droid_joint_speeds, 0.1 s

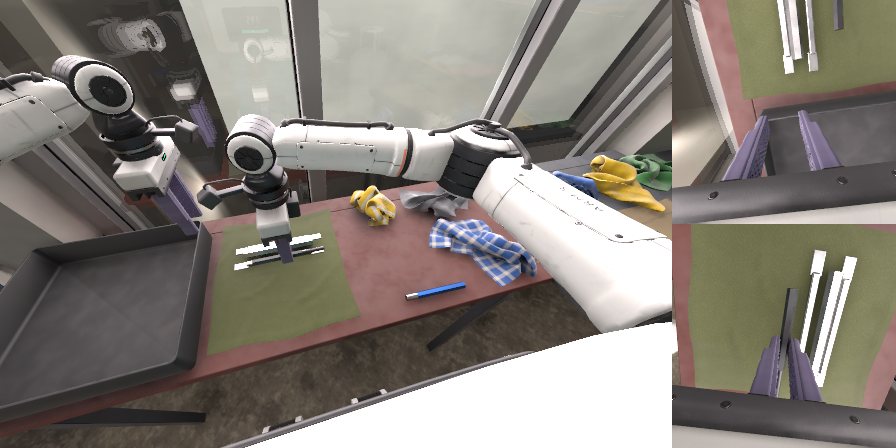R joints 83 9 -84 87 84 -94 -13, 441 19 862, -1 0 -100, 100 0 -1, 13. L joints 91 35 -84 80 90 -97 -45, 538 202 917, 0 -1 -100, -100 0 0, 41. Torso joints 311. Base. Head -14 49. Camera 146 -19 1277, 64 -16 -75, -25 -97 0

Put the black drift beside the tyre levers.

[-0.09, -0.20, -0.08, -0.21, -0.10, 0.10, -0.01, 1.00, 0.00, 0.00, 0.00, 0.00, 0.00, 0.00, 0.00, 0.68, 0.000, 0.000, 0.000, 0.00, 0.00, 0.00]
